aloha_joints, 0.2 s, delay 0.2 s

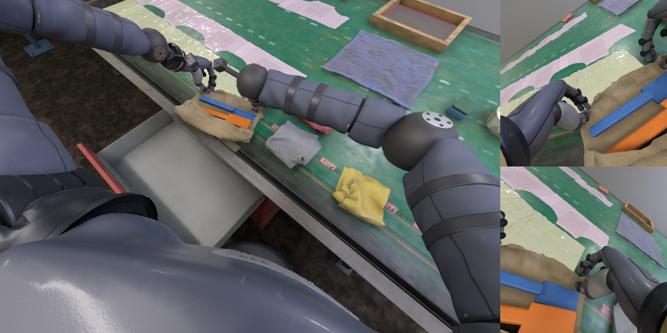R joints 76 -9 -92 73 37 -82 100, 559 176 866, 6 15 -99, 98 -18 3, 18, tips 15 31 124, 24 61 125, 7 67 126, -10 40 66, -21 39 60. L joints -57 123 22 96 103 -12 18, 569 362 864, 0 -14 -99, -98 18 -2, 1, tips 16 -41 121, 23 -55 124, 6 -60 124, -10 -40 64, -21 -39 57. Torso joints 656. Base. Head 22 62. Camera 109 24 1348, 43 18 -88, 38 -93 0
[-0.986, 2.151, 0.379, 1.677, 1.803, -0.204, 0.317, 0.01, 0.016, -0.041, 0.121, 0.023, -0.055, 0.124, 0.006, -0.060, 0.124, -0.010, -0.040, 0.064, -0.021, -0.039, 0.057, 1.331, -0.161, -1.610, 1.269, 0.650, -1.426, 1.752, 0.19, 0.015, 0.031, 0.124, 0.024, 0.061, 0.125, 0.007, 0.067, 0.126, -0.010, 0.040, 0.066, -0.021, 0.039, 0.060, 0.656, 0.000, 0.000, 0.000, 0.386, 1.083]

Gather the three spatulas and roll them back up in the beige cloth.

[-0.987, 2.148, 0.379, 1.679, 1.805, -0.208, 0.315, 0.05, 0.015, -0.037, 0.123, 0.023, -0.056, 0.125, 0.006, -0.060, 0.124, -0.010, -0.040, 0.059, -0.021, -0.039, 0.054, 1.323, -0.164, -1.612, 1.264, 0.654, -1.423, 1.753, 0.00, 0.016, 0.045, 0.119, 0.023, 0.052, 0.123, 0.006, 0.057, 0.123, -0.010, 0.040, 0.061, -0.020, 0.040, 0.055, 0.655, 0.000, 0.000, 0.000, 0.387, 1.083]
